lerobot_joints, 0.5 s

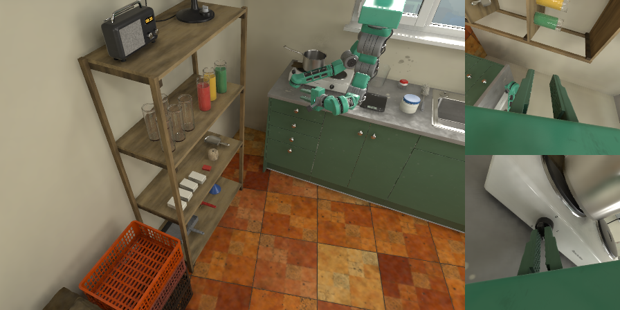R joints -27 17 0 55 79 129 14, 424 -236 952, 0 -88 -47, -50 -41 76, 10. L joints 82 -20 34 101 145 -146 -99, 265 501 1303, 87 -44 -20, 18 -9 98, 30. Torso joints 540. Base. Camera -38 1967 2218, 32 -66 -69, -90 -43 -1
{"right_j1.pos": -26.7, "right_j2.pos": 17.0, "right_j3.pos": -0.4, "right_j4.pos": 54.6, "right_j5.pos": 79.5, "right_j6.pos": 129.1, "right_j7.pos": 13.5, "right_grip.pos": 10, "left_j1.pos": 81.8, "left_j2.pos": -20.3, "left_j3.pos": 34.4, "left_j4.pos": 101.5, "left_j5.pos": 145.3, "left_j6.pos": -145.6, "left_j7.pos": -98.8, "left_grip.pos": 29, "t1.pos": 539.7, "forward.pos": 0.0, "left.pos": 0.0, "turn_left.pos": 0.0}

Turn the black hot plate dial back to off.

{"right_j1.pos": -26.8, "right_j2.pos": 17.0, "right_j3.pos": -0.4, "right_j4.pos": 54.5, "right_j5.pos": 79.4, "right_j6.pos": 129.1, "right_j7.pos": 12.7, "right_grip.pos": 0, "left_j1.pos": 81.9, "left_j2.pos": -20.3, "left_j3.pos": 34.4, "left_j4.pos": 101.5, "left_j5.pos": 145.4, "left_j6.pos": -145.6, "left_j7.pos": -98.7, "left_grip.pos": 29, "t1.pos": 539.7, "forward.pos": 0.0, "left.pos": 0.0, "turn_left.pos": 0.0}
